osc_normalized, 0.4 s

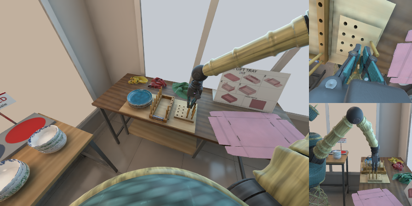R 589 -355 119, 0 -1 -100, -52 -85 1, 9. Base. Head -11 43. Camera 132 -17 611, 72 -14 -68, -19 -98 0

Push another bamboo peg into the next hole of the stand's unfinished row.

[0.006, 0.013, 0.210, 0.000, 0.000, 0.000, 1.00, 0.000, 0.000, 0.000, 0.000, 0.000]
